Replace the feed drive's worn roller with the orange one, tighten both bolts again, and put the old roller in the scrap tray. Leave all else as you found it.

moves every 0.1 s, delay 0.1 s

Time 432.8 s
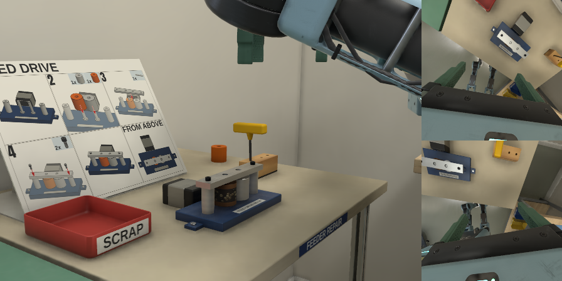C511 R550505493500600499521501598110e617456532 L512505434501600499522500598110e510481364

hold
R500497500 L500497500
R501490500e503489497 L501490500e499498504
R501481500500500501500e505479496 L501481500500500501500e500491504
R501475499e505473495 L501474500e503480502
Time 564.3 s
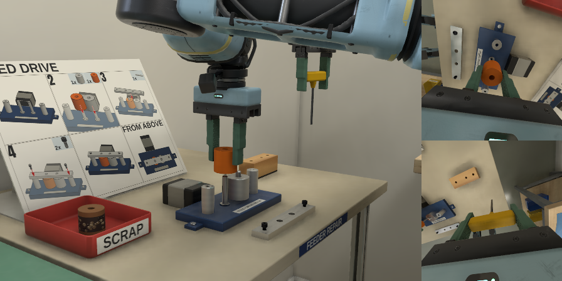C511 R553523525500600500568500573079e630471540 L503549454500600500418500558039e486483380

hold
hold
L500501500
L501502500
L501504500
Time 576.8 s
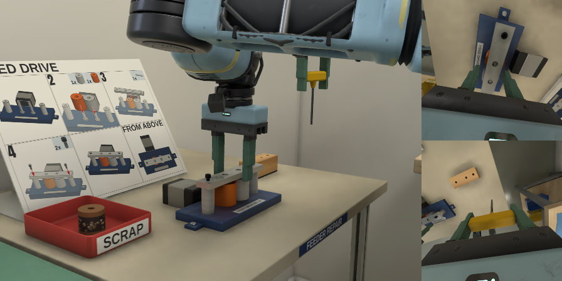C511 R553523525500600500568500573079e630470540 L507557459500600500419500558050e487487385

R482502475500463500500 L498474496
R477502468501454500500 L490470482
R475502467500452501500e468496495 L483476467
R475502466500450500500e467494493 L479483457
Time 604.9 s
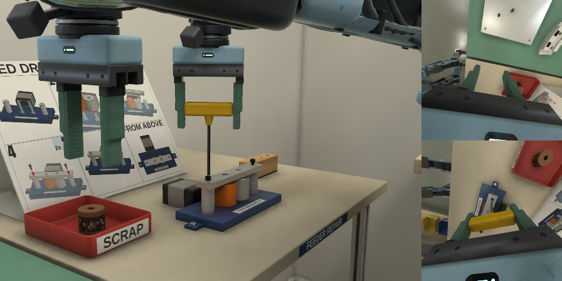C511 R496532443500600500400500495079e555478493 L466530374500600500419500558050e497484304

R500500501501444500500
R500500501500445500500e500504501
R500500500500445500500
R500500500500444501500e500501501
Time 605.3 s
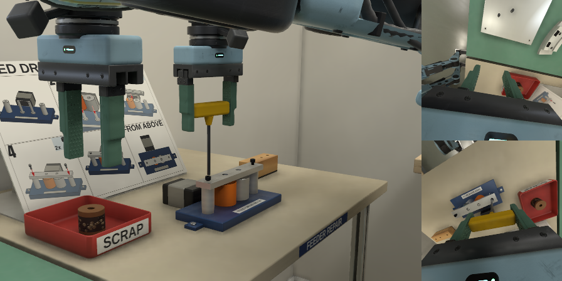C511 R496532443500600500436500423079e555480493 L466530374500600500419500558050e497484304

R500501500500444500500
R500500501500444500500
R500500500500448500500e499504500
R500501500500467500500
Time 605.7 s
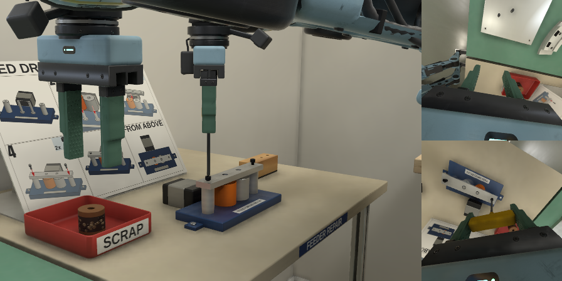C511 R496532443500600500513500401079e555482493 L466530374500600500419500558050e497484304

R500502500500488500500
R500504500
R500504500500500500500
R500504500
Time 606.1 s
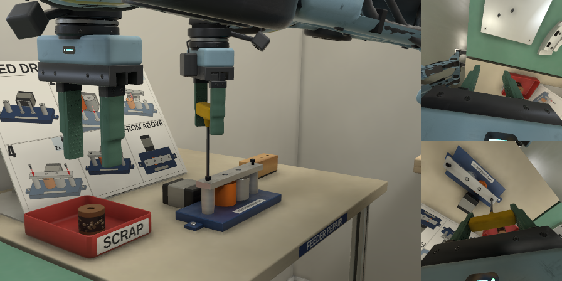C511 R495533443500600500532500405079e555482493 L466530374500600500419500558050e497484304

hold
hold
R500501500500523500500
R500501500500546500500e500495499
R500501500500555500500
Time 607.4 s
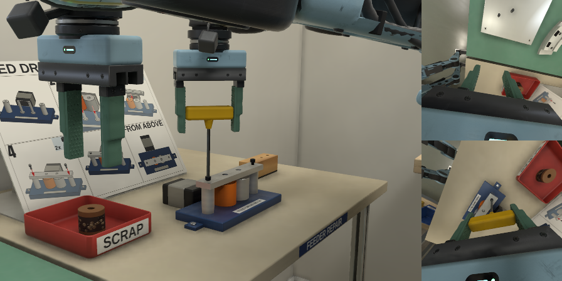C511 R495534443500600500401500487079e555479493 L466530374500600500419500558050e497484304

R500501500499556500500
R500501500499556500500e501495500
R499501500499556500500
R499501499500555500500e500494497
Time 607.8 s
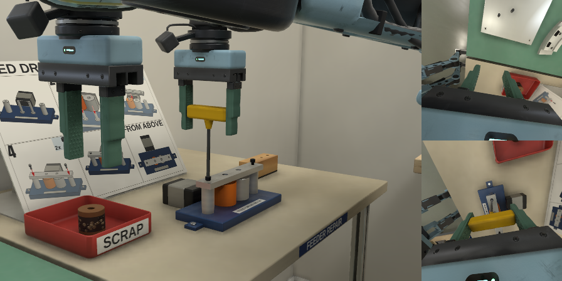C511 R495534443500600500424500565079e556477493 L466530374500600500419500558050e497484304

R499501500500555500500
R499501500500556500500e501494498
R499501500499556500500
R499501500500556500500e501492497
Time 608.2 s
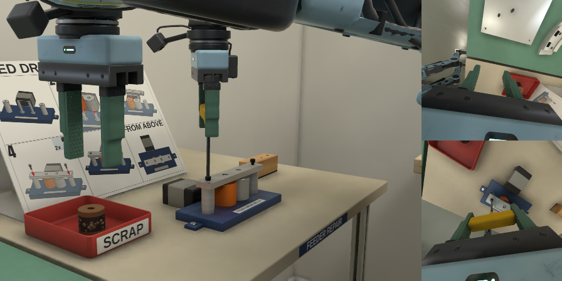C511 R495534443500600500495500600079e556474492 L466530374500600500419500558050e497484304

R499501500500556500500
R500501500500556501500e502491499
R500501501500555501500
R500501501500555500500e502492499
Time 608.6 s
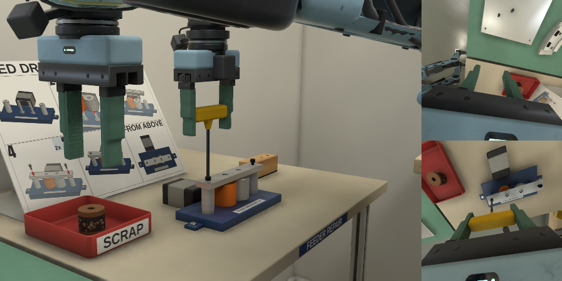C511 R495534443500600500571500571079e556471491 L466530374500600500419500558050e497484304

R499501501500556500500
R500501501500556500500e502490496
R500500501500552500500
R500497501500533500500
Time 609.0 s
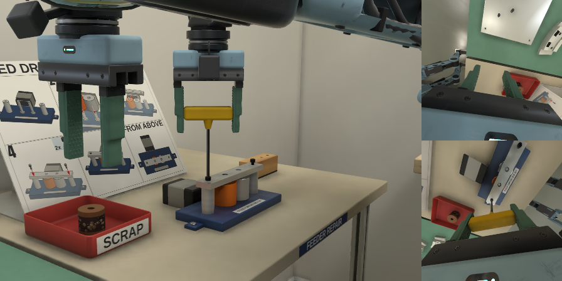C511 R495534443500600500600500497079e557468490 L466530374500600500419500558050e497484304

R500494500501508500500
R500493500501479500500e501499500
R500496500500457500500e499505502
R500500500500447500500e499508504
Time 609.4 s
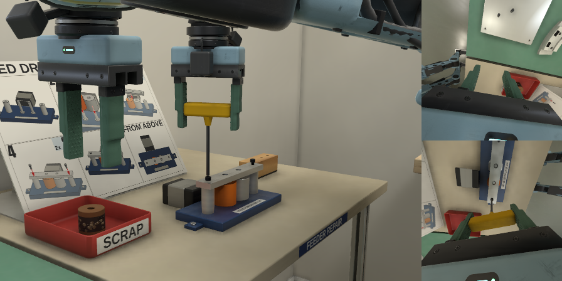C511 R495532443500600500598500481079e557466489 L466530374500600500419500558050e497484304

R499500500500445500500
R499500500500444500500e498508503
R500501500500444500500
R500500499500444500500
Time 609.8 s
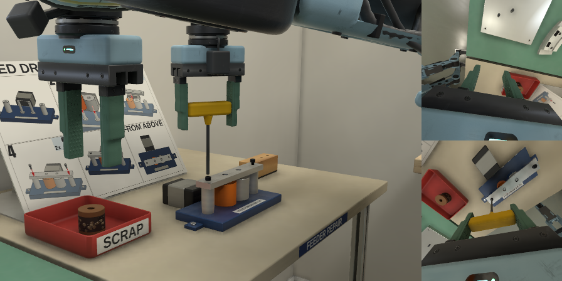C511 R495532443500600500582500558079e557470491 L466530374500600500419500558050e497484304

R500501499500444500500e499507502
R500500499500445500500
R501500499501445500500
R501500500500444500500e499507502
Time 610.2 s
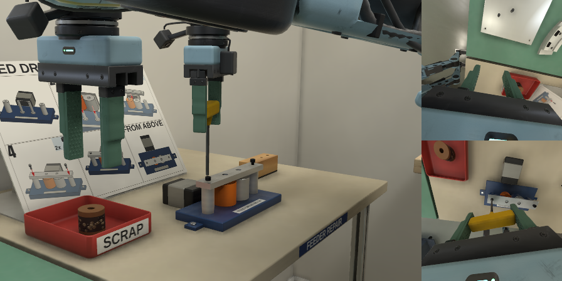C511 R495532443500600500513500599079e556473492 L466530374500600500419500558050e497484304

R500500500500444500500
R500500500500444500500e499503500
R500501499500444500500
R500500500500444500500
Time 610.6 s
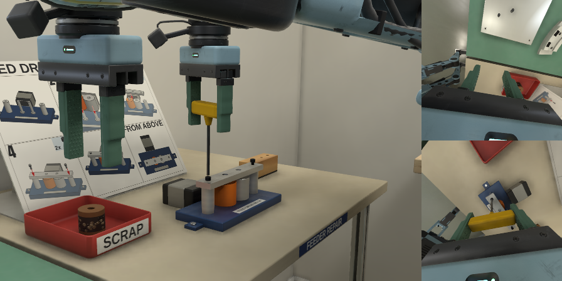C511 R495532443500600500436500577079e556476492 L466530374500600500419500558050e497484304

R501500500500445500500e500506502
R501500500500445500500
R500500500500444501500e500501501
R500501501500444500500
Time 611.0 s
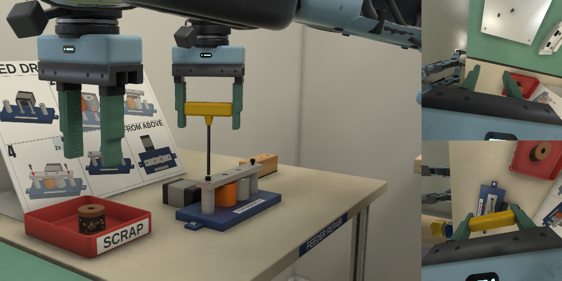C511 R496532443500600500400500505079e555478493 L466529374500600500419500558050e497484304

R500499501501444500500
R500500500500444500500
R500500500500444500500e500504501
R500500501500445500500
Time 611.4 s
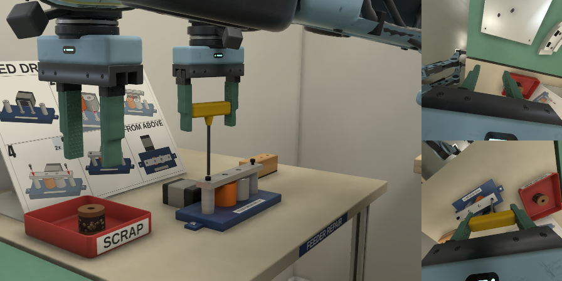C511 R496532443500600500429500430079e555481493 L466530374500600500419500558050e497484304

R500500501500445500500e501500501
R500501500500444500500
R499500500500448501500
R500502500500467500500
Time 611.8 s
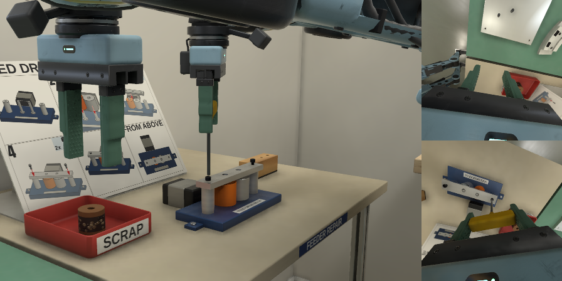C511 R496532443500600500503500400079e555481493 L466529374500600500419500558050e497484304

R500502500500488500500
R500504500500498500500
R500504500
R500503500
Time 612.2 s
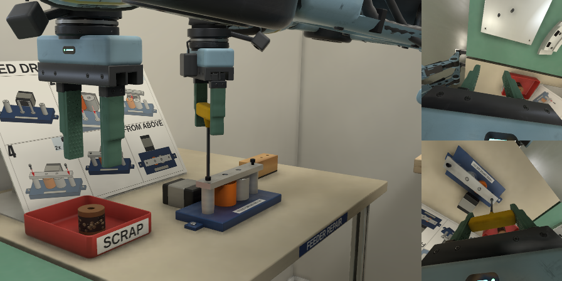C511 R495533443500600500532500405079e555483493 L466530374500600500419500558050e497484304

hold
hold
R500501500500523500500e500497500
R500501500500546500500
R500501500500555500500e500495499
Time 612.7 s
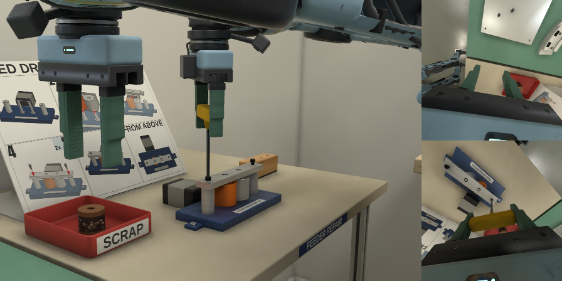C511 R495534443500600500520500402079e555483493 L466530374500600500419500558050e497484304

R500501500500555500500
R501501500500556500500
R501501500500556500500e500498500
R500501500500556499500
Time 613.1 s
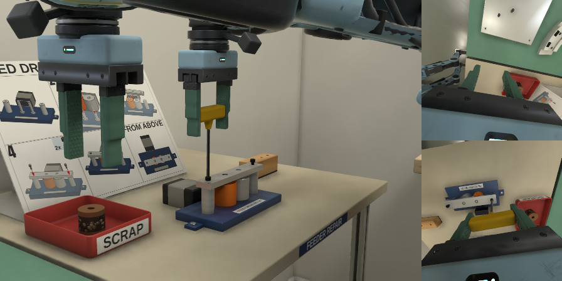C511 R496534443499600500442500419079e555482493 L466530374500600500419500558050e497484304

R500501500500556499500e500496498
R500501499500556500500
R500501499500555500500e501494499
R500501500499555500500
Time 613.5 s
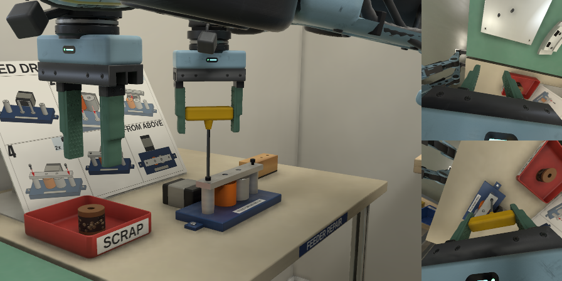C511 R495534443500600500401500488079e555480493 L466530374500600500419500558050e497484304

R500501500499556500500
R500501499500556500500e500495498
R499501499500556500500
R499501500500555500500e501493498
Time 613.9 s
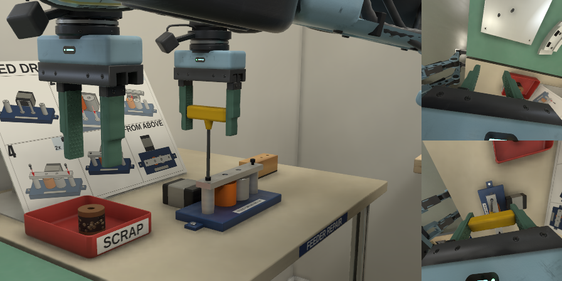C511 R495534443500600500424500565079e555478493 L466530374500600500419500558050e497484304

R499501500499555500500
R499501500499556500500
R499501500500556500500e501494498
R499501500500556500500
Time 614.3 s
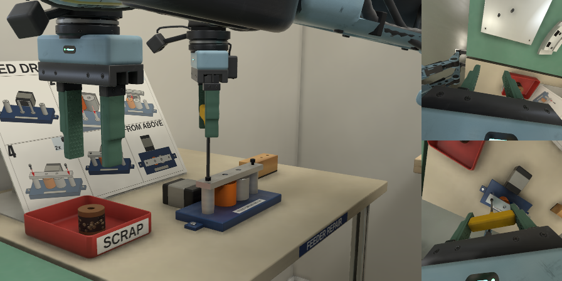C511 R495534443500600500495500600079e556476492 L466530374500600500419500558050e497484304

R499501500500556500500e502491498
R500501501500556501500
R500501501500555501500
R500501501500555500500e501492498
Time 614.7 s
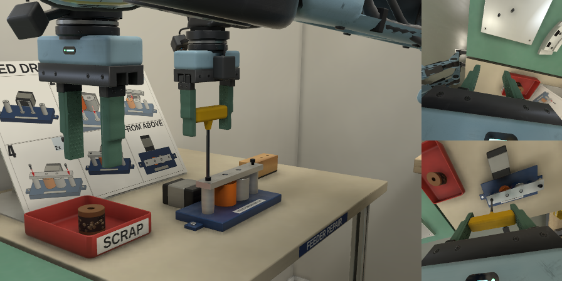C511 R495534443500600500571500571079e556472491 L466530374500600500419500558050e497484304

R499501501500556500500
R500501500501556500500
R500500501501552500500e502489495
R500497501500533500500
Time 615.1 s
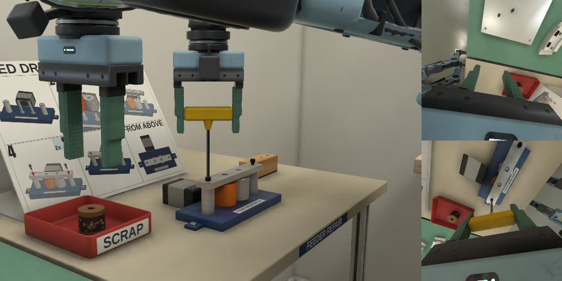C511 R495534443500600500600500496079e557469490 L466530374500600500419500558050e497484304

R500494501500509500500
R500493500501479500500
R500494500501456501500
R500500500500446500500e498507502
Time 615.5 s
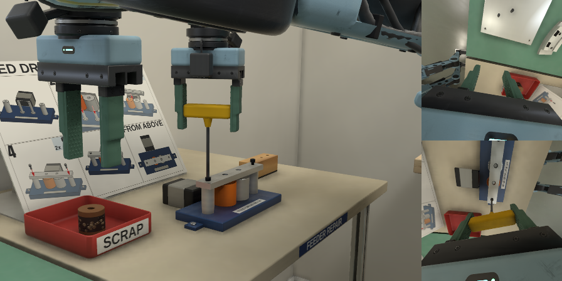C511 R495533444500600500598500481079e557467490 L466530374500600500419500558050e497484304

R499501500500445500500
R499500499500444500500
R500500499500444500500
R501500500500445500500e499506502
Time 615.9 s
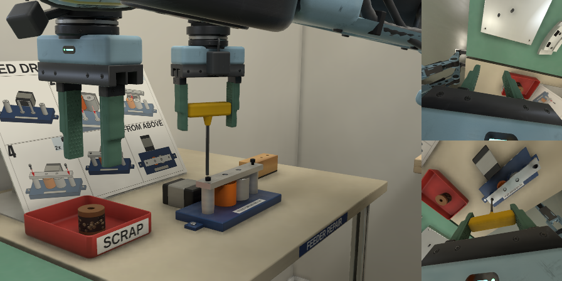C511 R495533443500600500582500558079e556471491 L466530374500600500419500558050e497484304

R501501500500445500500
R500500499501444500500
R500501499501444500500e498507500
R500499499500444500500
